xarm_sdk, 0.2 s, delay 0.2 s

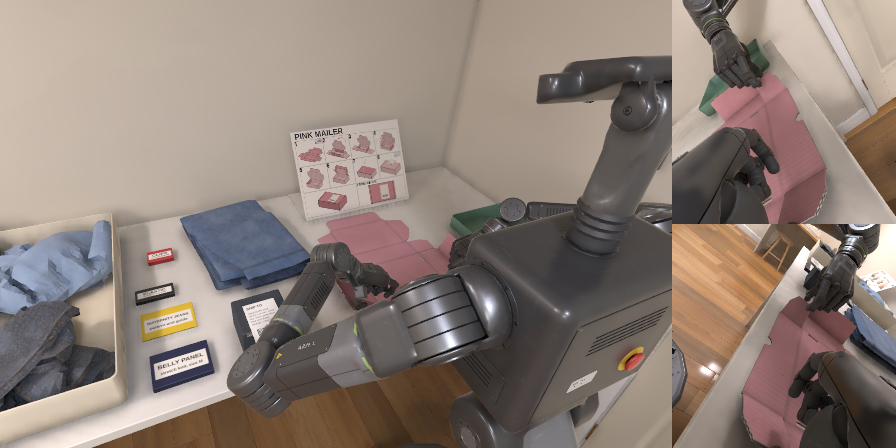R 368 -201 38, 1 13 -99, 3 99 13, 32, tips 16 14 107, 16 78 108, 6 44 75, -10 40 66, -21 39 60. L 367 75 37, 1 -13 -99, -4 99 -13, 32, tips 17 -14 107, 16 -78 108, 6 -43 75, -10 -40 66, -21 -39 60. Base. Camera -253 503 791, 74 -36 -57, -41 -91 5
right.set_servo_cartesian([368.0, -201.2, 37.9, 172.4, 0.5, 177.9])
right.set_gripper_position(280)
right.move_thumb(16.4, 14.0, 107.3)
right.move_index(16.3, 77.5, 107.8)
right.move_middle(6.0, 43.7, 74.8)
right.move_ring(-10.4, 39.7, 66.2)
right.move_little(-21.5, 39.0, 59.9)
left.set_servo_cartesian([366.7, 75.5, 37.4, -172.3, 0.4, -177.6])
left.set_gripper_position(281)
left.move_thumb(16.5, -13.7, 107.5)
left.move_index(16.3, -77.5, 107.8)
left.move_middle(6.3, -43.4, 74.6)
left.move_ring(-9.7, -40.5, 66.4)
left.move_little(-21.2, -38.9, 59.9)
base.move(0.0, 0.0, 0.0)

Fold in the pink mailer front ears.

right.set_servo_cartesian([366.1, -156.9, 61.9, 172.0, 0.3, 178.4])
right.set_gripper_position(222)
right.move_thumb(15.3, 19.5, 105.1)
right.move_index(16.1, 77.5, 108.1)
right.move_middle(6.5, 43.7, 74.7)
right.move_ring(-10.5, 39.8, 66.3)
right.move_little(-21.0, 39.7, 59.9)
left.set_servo_cartesian([364.3, 30.4, 61.7, -171.7, 0.1, -177.9])
left.set_gripper_position(214)
left.move_thumb(15.5, -20.7, 104.5)
left.move_index(16.1, -77.5, 108.1)
left.move_middle(6.3, -43.9, 74.5)
left.move_ring(-9.8, -40.8, 66.3)
left.move_little(-21.0, -39.2, 59.8)
base.move(0.1, 0.0, 0.0)
